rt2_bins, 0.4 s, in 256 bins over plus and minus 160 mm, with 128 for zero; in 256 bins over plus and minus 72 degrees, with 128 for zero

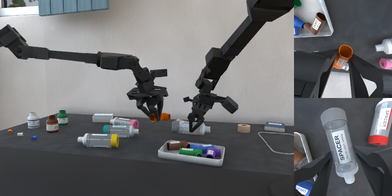R 474 -211 855, 25 25 -94, 97 -12 22, 42. L 412 -88 896, 37 -29 -88, 51 86 -6, 22. Camera -369 -242 1060, 97 23 -12, 23 -97 1

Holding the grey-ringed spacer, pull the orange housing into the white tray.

0 129 128 105 128 127 130 33 63 80 114 126 127 122 210
